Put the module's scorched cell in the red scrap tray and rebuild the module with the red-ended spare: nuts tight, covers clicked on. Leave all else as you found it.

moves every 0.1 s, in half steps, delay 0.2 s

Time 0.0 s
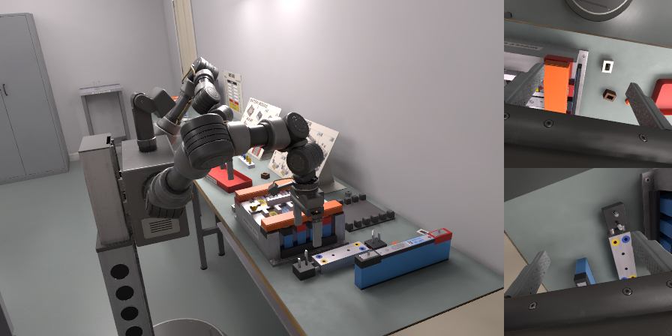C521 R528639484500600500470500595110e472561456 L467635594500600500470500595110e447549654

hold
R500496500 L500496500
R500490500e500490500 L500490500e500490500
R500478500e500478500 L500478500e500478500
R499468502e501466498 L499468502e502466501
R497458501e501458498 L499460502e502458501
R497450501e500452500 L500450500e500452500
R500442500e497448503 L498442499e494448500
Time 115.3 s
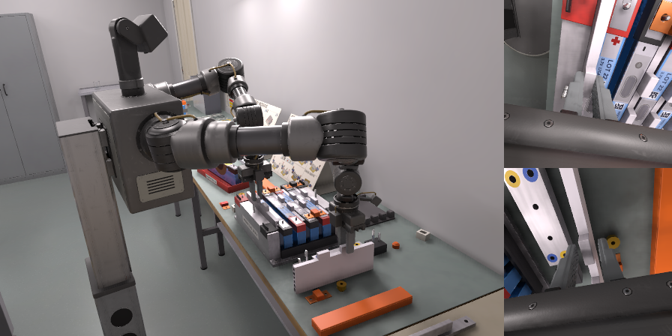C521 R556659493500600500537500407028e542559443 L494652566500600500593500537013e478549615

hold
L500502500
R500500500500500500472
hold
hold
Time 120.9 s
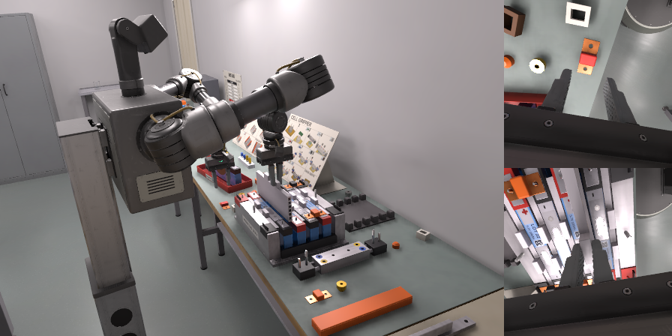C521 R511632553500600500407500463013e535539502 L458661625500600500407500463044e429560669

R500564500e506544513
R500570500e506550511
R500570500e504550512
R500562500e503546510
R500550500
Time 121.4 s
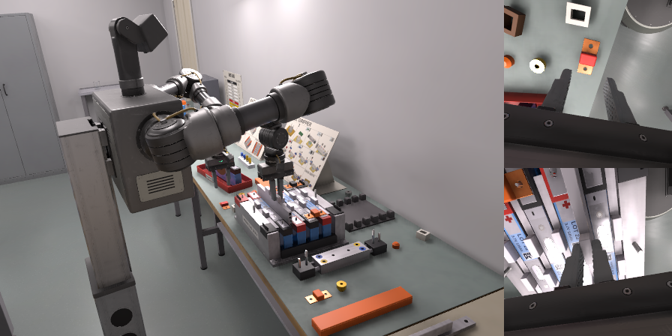C521 R511647553500600500407500463013e536548505 L458661625500600500407500463044e429559669

R498534499
R498518499
hold
hold
R500502500500500500515
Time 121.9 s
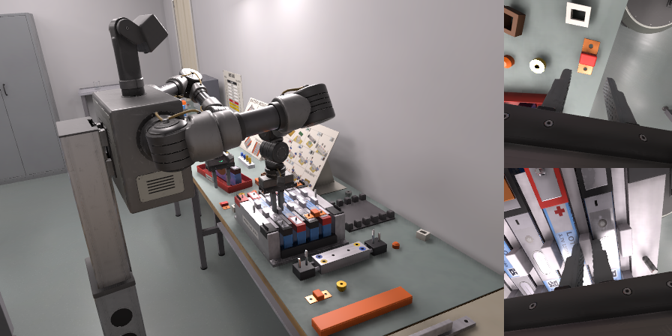C521 R511656553500600500407500463013e536557507 L458661625500600500407500463044e429560669

hold
hold
hold
R500496500
R500482500
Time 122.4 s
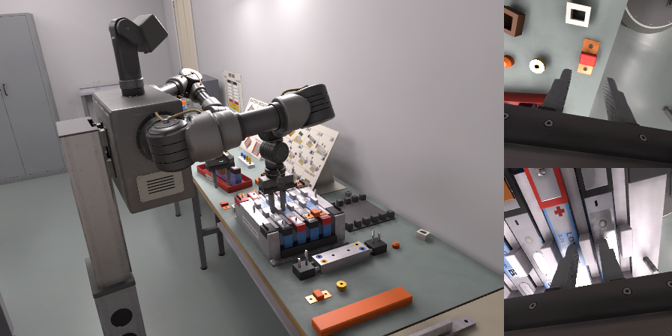C521 R511656554500600500407500463028e536557507 L458661625500600500407500463044e429560669

R500464500
R500440500
R500426496499498502500
R504442484499492502500
R508468469500484500516
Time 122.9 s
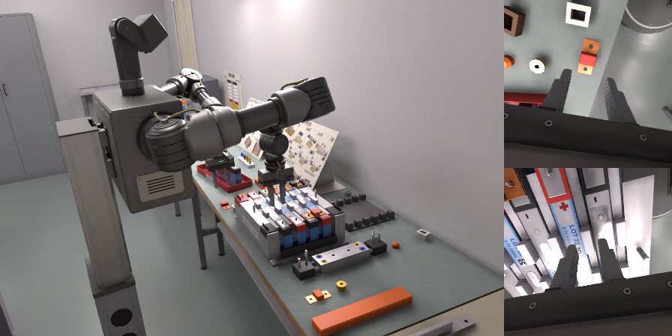C521 R512648554501600500407501463028e536552506 L458661625500600500407500463044e429560669

R517490440500468500500e516480446
R525498413500452500500e524484421
R533500386500436500500e525484396
R534500372500430500500
R535500364500426500500
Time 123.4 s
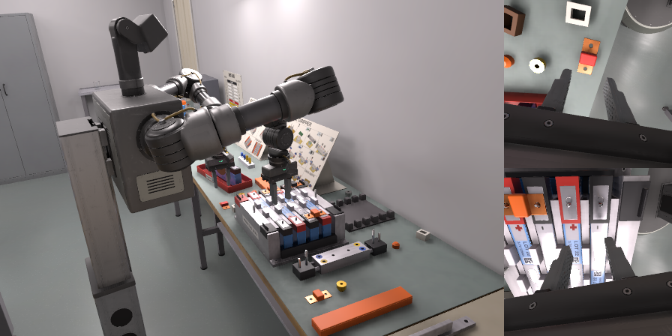C521 R515642540500600501420500440044e539545494 L458661625500600500407500463044e429560669

R535498364498424499500
R537500364498424499500
R537502364498424499500e487504351
R536516366500424500500e475516347
R536534368499424502500e467534357
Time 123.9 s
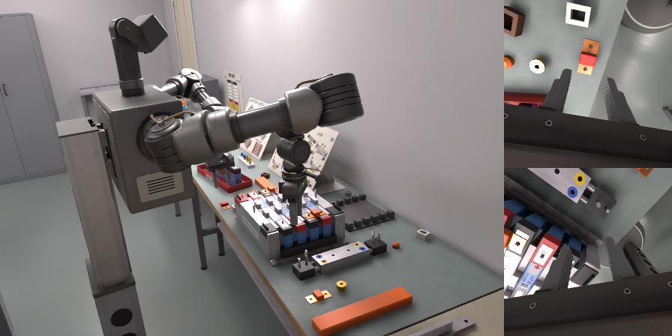C521 R524642506500600501472501404044e543544460 L458661625500600500407500463044e429560669

R533564380498432499500e467564374
R529586397498442499500e468584393
R520580426498458499500e475572430
R512556453500474500500e482540459
R505528481501486498500
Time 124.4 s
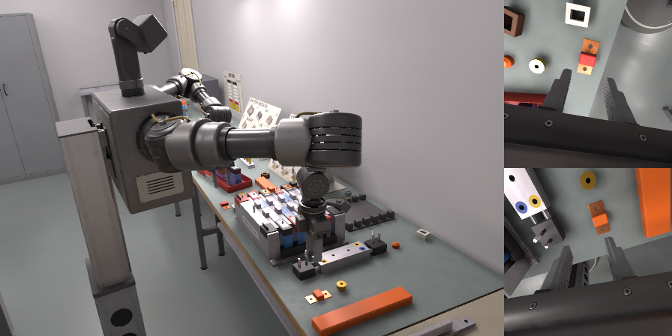C521 R532655477499600500529500404044e535556426 L458661625500600500407500463044e429560669

R500508494
hold
hold
hold
hold
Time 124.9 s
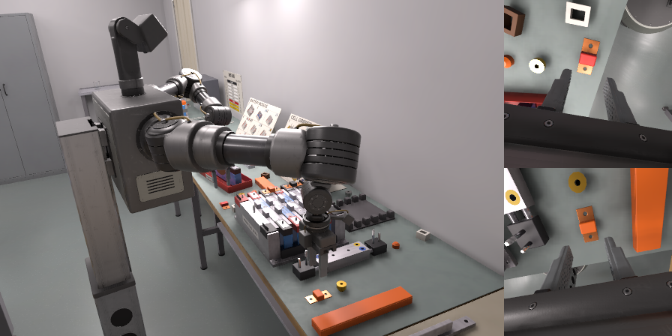C521 R533661473500600500537500407044e533561420 L458661625500600500407500463044e429560669

hold
R501500503
hold
hold
hold
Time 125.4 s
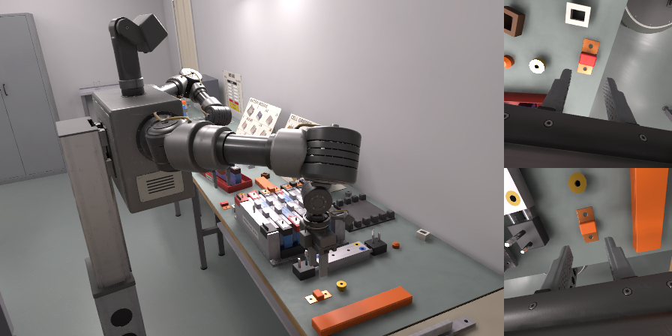C521 R533661473500600500537500407044e533561420 L458661625500600500407500463044e429560669

R500516500e502518501 L501516498
R500536500e504534501 L500534500
R501568498 L500566500
R500588500 L500588500
R500586500 L500586500
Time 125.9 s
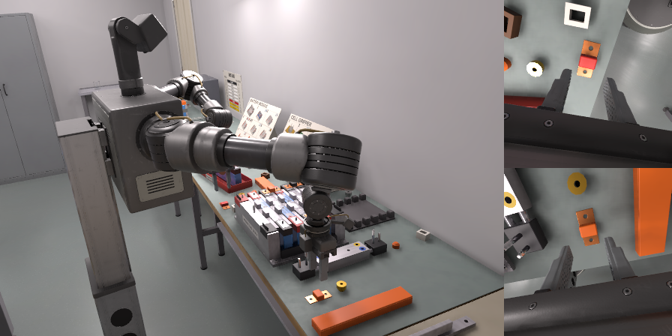C521 R533665473500600500537500407044e533564421 L458665625500600500407500462044e430562668

R500570500500500500500 L499570502
R498542499 L500542500
R498520499 L498520499
R498506499 L501506498
hold
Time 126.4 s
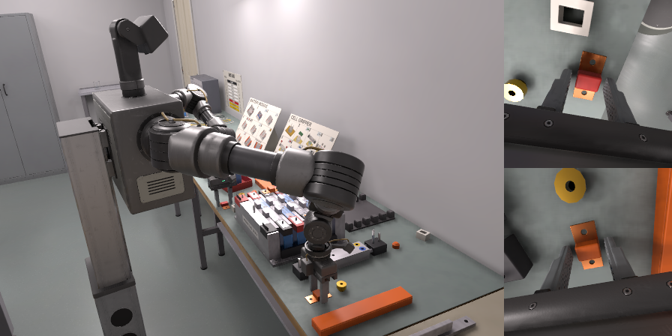C521 R534682473500600500537500407044e535575424 L458682625500600500407500462044e431576667

L500500500
R500500500500500500471 L500500500500500500471
hold
hold
hold
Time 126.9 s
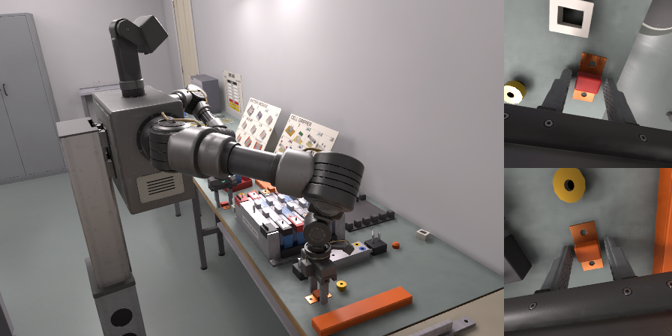C521 R533683473500600500537500407044e534576424 L458683625500600500407500462044e431577667

hold
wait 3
R500482500 L500482500e501480503
R500460500 L500460500
R499426502 L500426500
R497402503 L498402499
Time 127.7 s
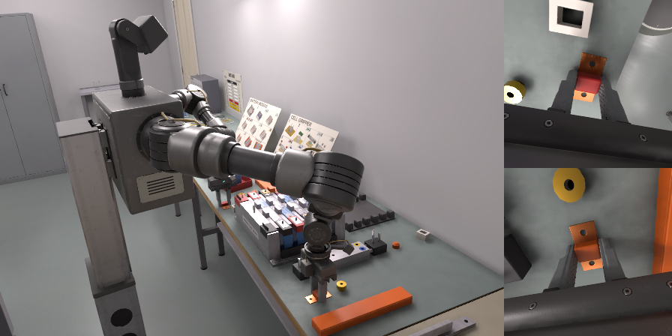C521 R533682473500600500537500407030e534575424 L458682625500600500407500462030e431576667

R494382521 L504382495500494500500
R490380543 L508380486500484500500e505408491
R484386575e530426567 L523384468499460502500e526406476
R478396603 L540396447499436502500e552412460
R473424625 L558424426499412502500
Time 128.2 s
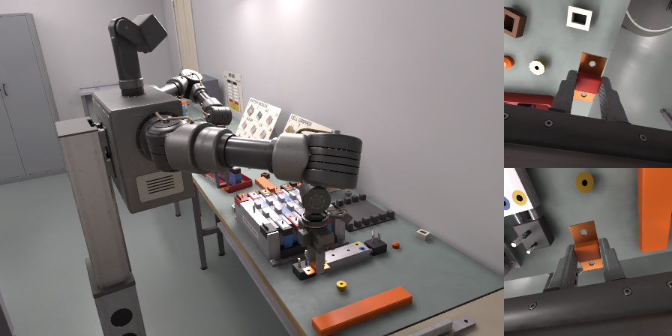C521 R532658477500600501537501407030e534562422 L459658624501600500409501458030e430558668

R470454634 L569456411500396500500
R468482638 L572482403500386500500
R468494638 L572492401500384500500e600494412
R470500628 L566498407500392500500e585498417
R471502613e494484626 L558502417500404500500e569506426
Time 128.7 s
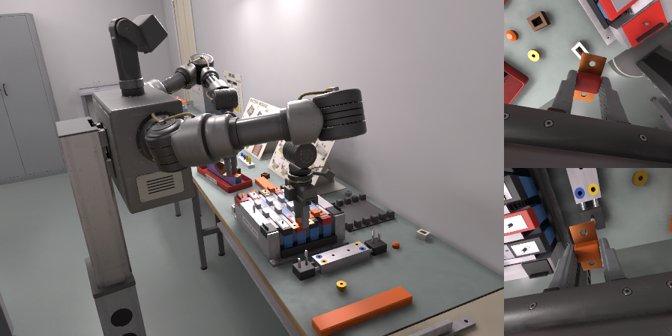C521 R527642503500600500537500407030e543550454 L470642608500600500453500412030e449545654

R475514587e489484601 L543516437498426499500e551520445
R484526558e489498573 L529532458498450499500
R493542529 L514546480501476498500
R498548510 L505546491501492498500
R500534500 L503530499
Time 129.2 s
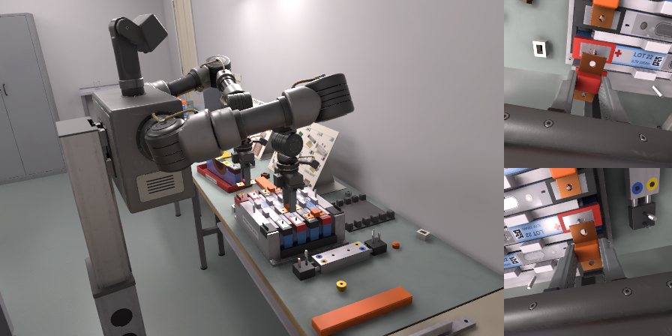C521 R520644532500600500537500407030e542548483 L485644587500600500533500406030e465547638

R501514498
L497500501500500500500
R498498499
hold
hold
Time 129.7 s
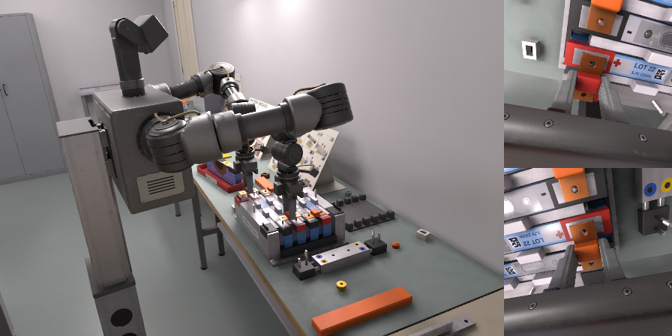C521 R520651533500600500537500407030e543553485 L486651586500600500537500407030e467553637

hold
hold
hold
R498498499
hold
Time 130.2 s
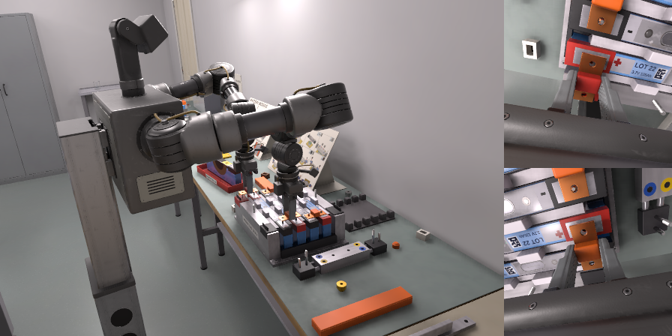C521 R520651533500600500537500407030e543553485 L486651586500600500537500407030e467553637

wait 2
R499506497 L498506499
R499512497 L498512499
R501518498 L498518499
R502520501 L500520500
R500518500 L500518500
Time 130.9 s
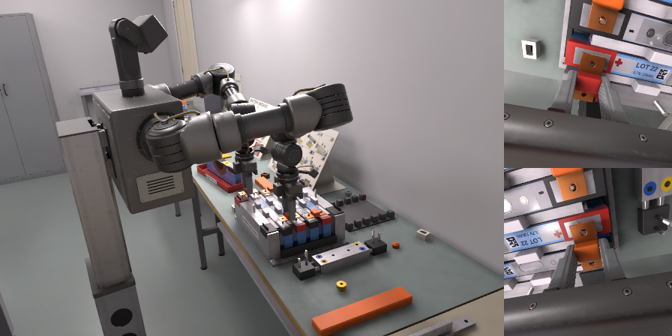C521 R520652532500600500537500407030e543554485 L486652586500600500537500407030e467554636

R498512499 L500514500
R498506499
hold
hold
R500504500500500500514 L500504500500500500514
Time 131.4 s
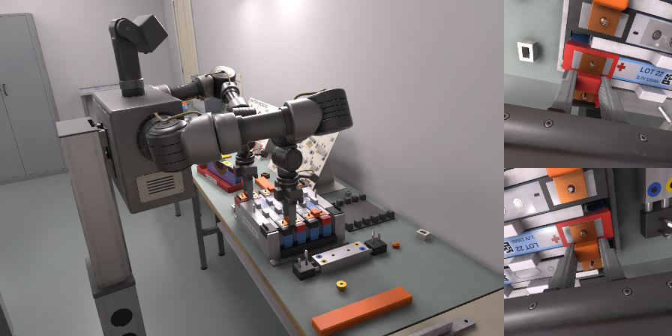C521 R520656533500600500537500407030e543557485 L486655586500600500537500407030e468557636

hold
hold
L500500500
R500496500 L500496500
R500482500 L500482500
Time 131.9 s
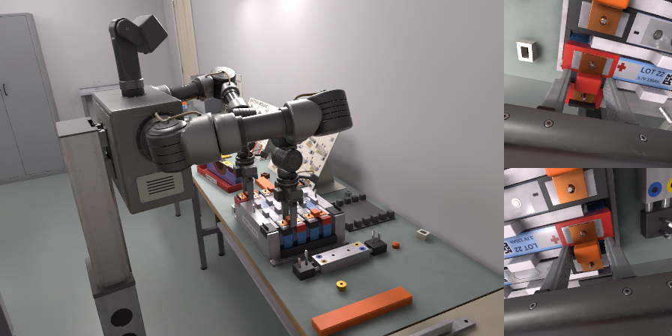C521 R520656533500600500537500407044e543557485 L486656586500600500537500407044e468557636

R500462500 L500462500
R498438499 L500438500
R499426497 L497428501
R506442490 L495444513
R516470474498500499484 L493470529500500500494
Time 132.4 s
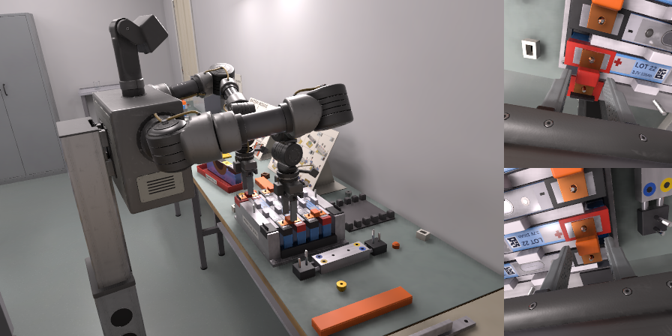C521 R520651533500600500537500407044e543552484 L486651586500600500537500407044e467552637

R535492449e505486442 L490490560e459482544
R552498426e506490412 L485498589
R567500404e504498384 L480500614
R575500389e498504373 L474502629
R577498384e488504369 L473514637
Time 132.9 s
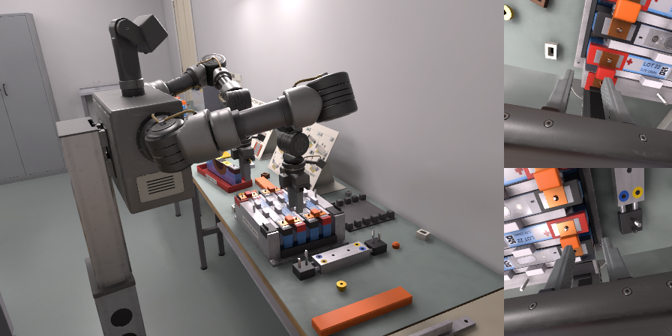C521 R526642524500600500537500407030e543545472 L484641597501600500537500407038e458545645

R577500384e480504372 L474536636
R579500385e474508383 L476568624
R581500383e470510394 L480588608
R579500383e468510406 L485582578
R579500383500500500500e467510419 L491558550
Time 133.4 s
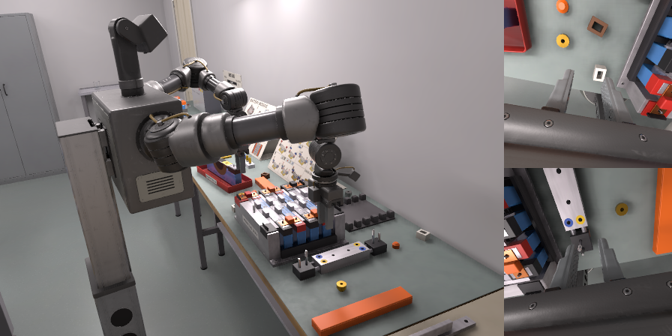C521 R545641495500600500537500407028e540547441 L478648629500600499537499407038e436550664

R579500385e468506432 L497528520
R578500382
R579500383
R578500386
R581500385
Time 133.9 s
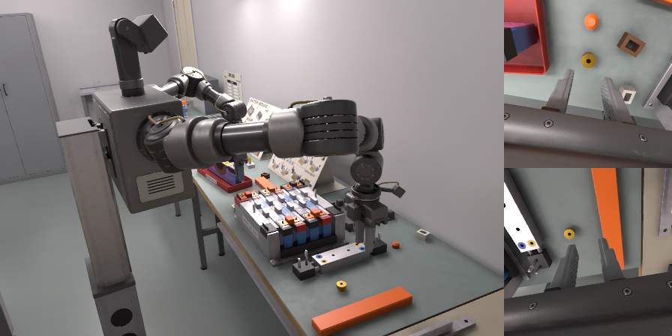C521 R565642466500600500537501407028e532549421 L475661641500600500537500407038e431558667

R580500387
R571510399
R561520414
R542530441
R526532465e513532516 L499500502
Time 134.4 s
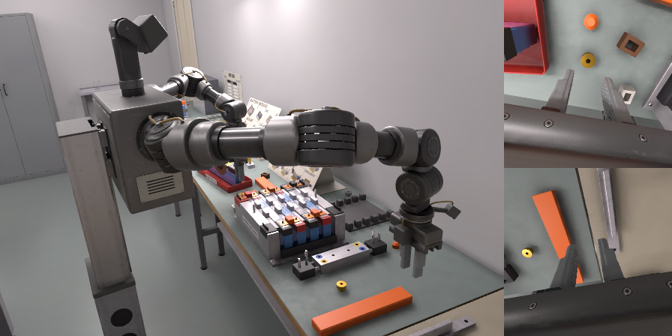C521 R583642438499600501537501407028e530552417 L476661641501600500537500407038e431558667

R512524485e507522509
Re502510501
hold
hold
hold
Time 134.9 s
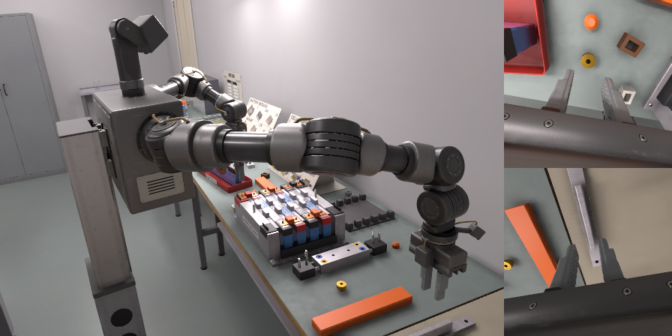C521 R590648429500600500537500407028e533557420 L476661641500600500537500407038e431558667

hold
hold
R503500503 L502500501
hold
hold
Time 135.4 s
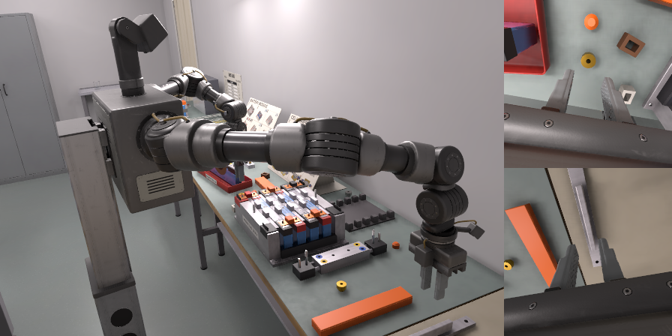C521 R590648429500600500537500407028e533557420 L476661641500600500537500407038e431558667

hold
R498514499
R498532499
R500562500e509542505
R502584501
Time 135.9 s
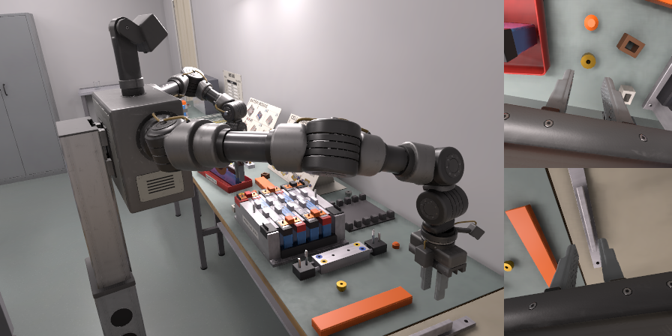C521 R590650429500600500537500407028e533558421 L476661641501600500537500407038e431558667

R500602500
R500600500
R498584499
R498562499
R500536500
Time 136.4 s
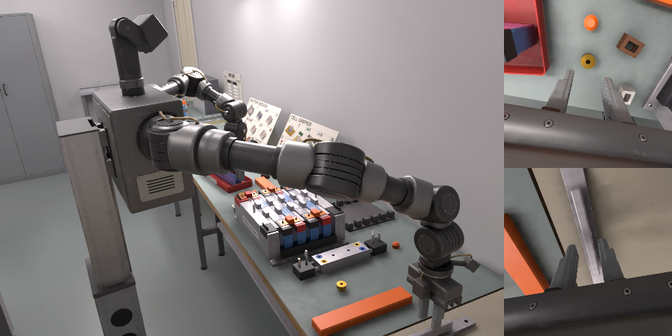C521 R590672429499600500537500407028e535571425 L476661641500600500537500407038e431558667

R500518500
hold
hold
hold
R500500500500500500472
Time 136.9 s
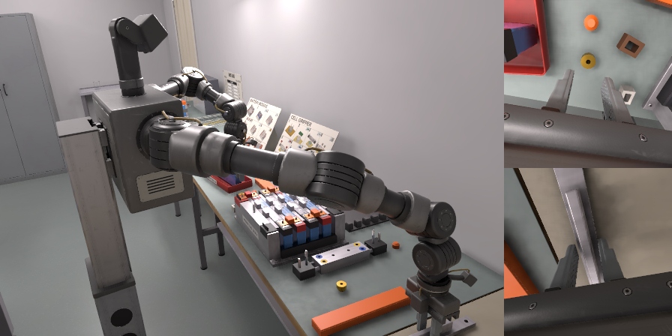C521 R590679429500600500537500407028e536577428 L476661641500600500537500407038e431558667

R500500500
hold
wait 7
R498498499
hold
hold
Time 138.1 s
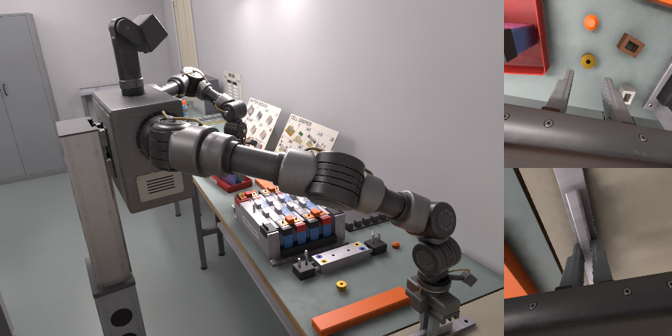C521 R590679429500600500537500407012e536577428 L476661641500600500537500407038e431558667

L500500500
R500498500
hold
R500488500
R500472500
R500442500 L498500499
R497410501
